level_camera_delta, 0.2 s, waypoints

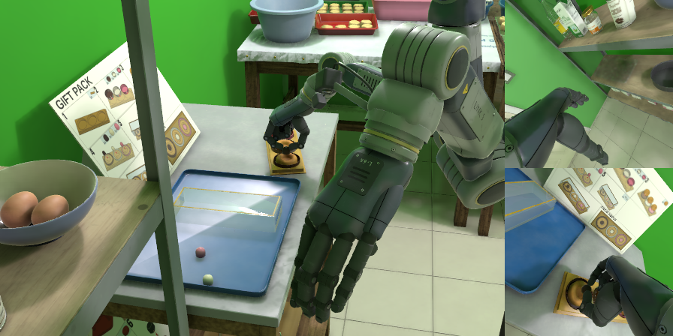R 53 685 1266, 0 100 0, -98 0 22, 4, tips 18 33 107, 18 59 108, 6 45 63, -10 42 56, -22 41 51. L 75 424 507, 0 100 0, 70 0 71, 96, tips 15 12 123, 21 -106 124, 4 -106 125, -13 -107 122, -28 -104 102. Base. Camera 726, -2 50 87, 100 4 0

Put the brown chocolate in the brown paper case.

R500512500500500500496t500505497i501494497m500500500r500500500l501500501 L500500500 B500500500
